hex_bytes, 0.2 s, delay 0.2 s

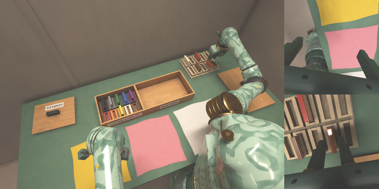R 424 773 774, -7 97 23, 94 -1 34, 26. L -108 614 120, 0 100 0, 9 0 100, 110. Base. Camera 870, -3 84 54, 100 4 0

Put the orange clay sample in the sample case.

7F4800833800800800C40800800800800800800000800800800
